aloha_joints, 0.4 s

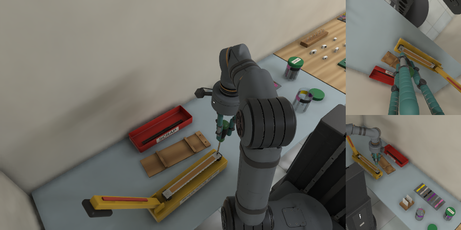R joints 33 92 8 99 -25 86 44, 15 -340 229, 0 -1 -100, 24 97 -1, 31. Torso joints 704. Base. Camera 452 -4 924, -38 -54 -75, -80 60 -4
[0.575, 1.604, 0.146, 1.731, -0.433, 1.498, 0.769, 0.24, 0.704, 0.000, 0.000, 0.000]

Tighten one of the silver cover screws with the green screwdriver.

[0.547, 1.618, 0.159, 1.725, -0.429, 1.488, 1.704, 0.15, 0.704, 0.000, 0.000, 0.000]
